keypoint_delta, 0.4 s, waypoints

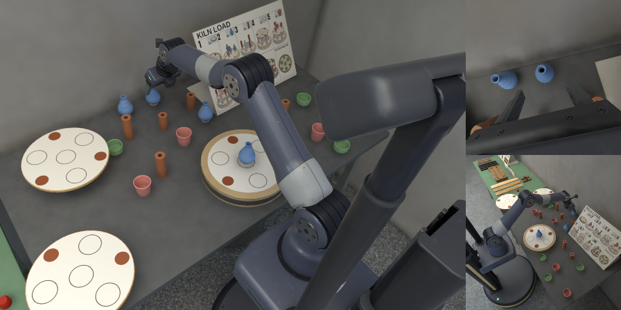R -194 862 1040, -31 88 35, 74 0 67, 76. Base. Camera 974, 5 75 65, 100 -7 0

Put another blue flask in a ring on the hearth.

R478565525 B500500500
